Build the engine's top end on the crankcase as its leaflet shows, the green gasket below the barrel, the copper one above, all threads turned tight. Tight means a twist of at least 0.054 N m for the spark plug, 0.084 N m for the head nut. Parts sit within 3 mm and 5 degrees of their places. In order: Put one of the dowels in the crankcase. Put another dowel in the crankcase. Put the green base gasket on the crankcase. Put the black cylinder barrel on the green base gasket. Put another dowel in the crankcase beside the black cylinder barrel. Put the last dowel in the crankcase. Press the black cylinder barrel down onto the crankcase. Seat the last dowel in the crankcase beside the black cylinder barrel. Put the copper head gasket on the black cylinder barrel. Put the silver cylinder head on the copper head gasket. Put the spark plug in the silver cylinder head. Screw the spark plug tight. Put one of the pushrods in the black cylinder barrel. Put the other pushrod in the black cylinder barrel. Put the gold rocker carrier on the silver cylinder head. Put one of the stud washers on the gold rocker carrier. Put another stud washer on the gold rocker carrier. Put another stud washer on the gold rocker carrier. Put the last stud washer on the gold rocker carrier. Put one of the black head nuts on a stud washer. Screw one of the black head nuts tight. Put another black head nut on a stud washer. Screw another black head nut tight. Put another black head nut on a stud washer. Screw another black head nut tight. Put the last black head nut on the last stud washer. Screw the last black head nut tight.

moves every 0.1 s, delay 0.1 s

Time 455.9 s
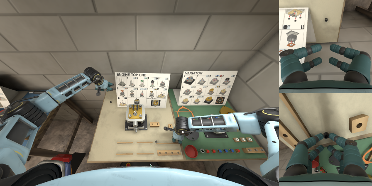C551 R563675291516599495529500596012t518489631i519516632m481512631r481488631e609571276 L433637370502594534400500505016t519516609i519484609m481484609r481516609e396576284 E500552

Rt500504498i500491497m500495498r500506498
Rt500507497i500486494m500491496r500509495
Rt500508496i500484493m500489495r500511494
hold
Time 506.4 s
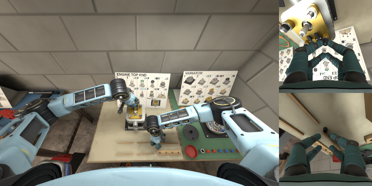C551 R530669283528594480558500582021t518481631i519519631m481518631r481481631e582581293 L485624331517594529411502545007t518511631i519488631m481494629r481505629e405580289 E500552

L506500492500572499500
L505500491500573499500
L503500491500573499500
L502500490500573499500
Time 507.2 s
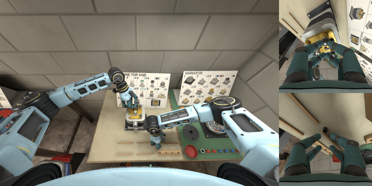C551 R530669283528594480558500582021t518481631i519519631m481518631r481481631e582581293 L486624325528594481551502586007t518511631i519488631m481494629r481505629e407574292 E500552

L494500493500574499500
L493500495500574500500
L492500496500574500500
L492500498500573500500e529481514
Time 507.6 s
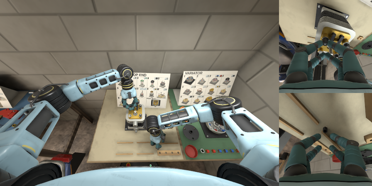C551 R530669283528594480558500582021t518481631i519519631m481518631r481481631e582581293 L484624323505594466598502519007t518511631i519487631m481494629r481505629e417571298 E500552

L494500499500547501500t500493497i500509497m500507497r500493497e519482510
L499500499500502501500t500501500i500501500m500501500r500501500e502490503
L503500499500459500500t500503500i500498500m500498500r500502500
L506500499500434500500t500505500i500497500m500496500r500504500
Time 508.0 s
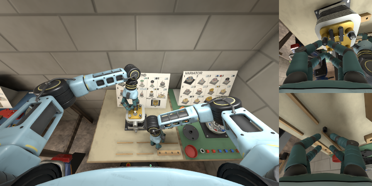C551 R530669283528594480558500582021t518481631i519519631m481518631r481481631e581581293 L482624323490594467598503479009t518511631i519486632m481494630r481507630e423566301 E500552

R499499499 L507500501500425500500t500504500i500496500m500495500r500504500
L507499502499422500500t500503500i500497499r500503500
L506499504499422500500i500499499m500496500r500503500
L505499505499422499500i500501500m500496501r500504501
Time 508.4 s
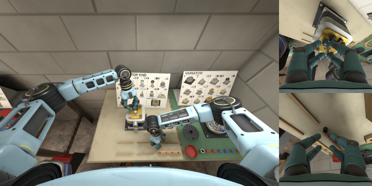C551 R530669283528594480558500582021t518481631i519519631m481518631r481481631e582581293 L486624324518594471581503558018t518516631i519482631m481489630r481511630e414569298 E500552

L504498506500422499500t500501500i500501500m500495501r500505501
L502499506500421499500r500505501
L500499507500421500500m500497501
L499499507499422499500r500502501
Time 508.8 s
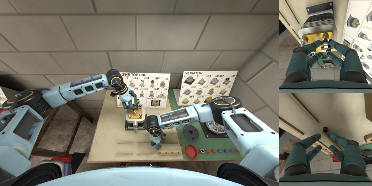C551 R530669283528594480558500582021t518481631i519519631m481518631r481481631e582581293 L487624327533594497505502600018t518517631i519483631m481485630r481515630e403571292 E500552

L498499506500422499500
L496499505500422499500m500499500
L495499504500421500500t500495500i500505500m500505500r500495500
L494499503500421500500
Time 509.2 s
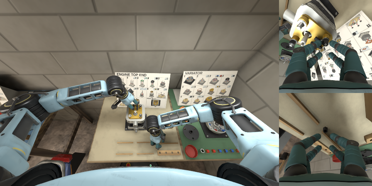C551 R530669283528594480558500582021t518481631i519519631m481518631r481481631e582581293 L486624330524594523426502567018t518517631i519483631m481483631r481517631e401572290 E500552

L496499502501447500500i500505500r500495500
L500499499501495500500t500501500i500505500m500504500r500496500e501499501
L504499497501539500500t500496498i500507497m500506497r500494497
L505500495500565500500t500490496i500513494m500512494r500488494
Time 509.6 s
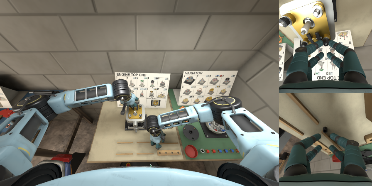C551 R530669283528594480558500582021t518481631i519519631m481518631r481481631e581581293 L484624331512594532404502528011t518515631i519488631m481489631r481511631e405576291 E500552

L505500494500575499500t500486494i500517491m500516491r500483491
L505499493500578499500m500513493r500487493
L504499492500579498500t500487495i500517492m500512494r500488494
L502499491500579498500t500488495
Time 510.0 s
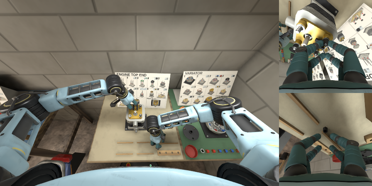C551 R530669283528594480558500582021t518481631i519519631m481518631r481481631e582581293 L487625329531594512456502590007t518512630i519489630m481494628r481506628e401572289 E500552

L501499491500578499500
L499499491500578499500
L497499491500579499500
L496499492500579499500
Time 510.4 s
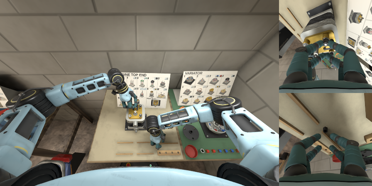C551 R530669283528594480558500582021t518481631i519519631m481518631r481481631e582581293 L487625326529594483542503591007t518512630i519489631m481494628r481506628e405571293 E500552

L494499493500579499500
L493498495500579499500
L492499496500579499500
L492499498500578500500
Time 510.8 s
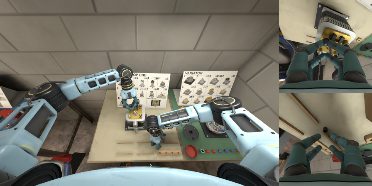C551 R530669283528594480558500582021t518481631i519519631m481518631r481481631e582581293 L484625323506594466597502523007t519512630i519488631m481494628r481506628e416569298 E500552

Lt500494498i500509496m500506497r500494497
L500498499500507501500t500501500i500501500m500501500r500501500
L504499498500465500500t500503500i500498500m500498500r500502500
L506499499501439500500t500504500i500498500m500497500r500503500
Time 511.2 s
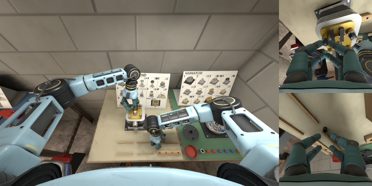C551 R530669283528594480558500582021t518481631i519519631m481518631r481481631e581581293 L482624323490594467597502478010t519513630i519487631m481494628r481507628e423566301 E500552

L507500500500430500500
L507499502500427500500t500501500
L507499503500426500500i500500499e467504485
L505499504500426500500t500499500
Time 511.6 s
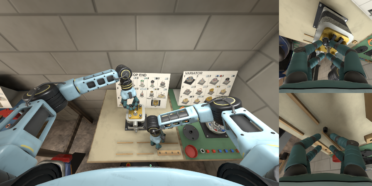C551 R530669283528594480558500582021t518481631i519519631m481518631r481481631e582581293 L485624324516594470585502553015t519516630i519485631m481491628r481509628e415569298 E500552

L504499506499426500500i500499500m500497501r500503501
L502499506499427499500t500501501m500495502r500505502
L501500506500427499500m500494502r500506502
L500499506500427499500m500495502
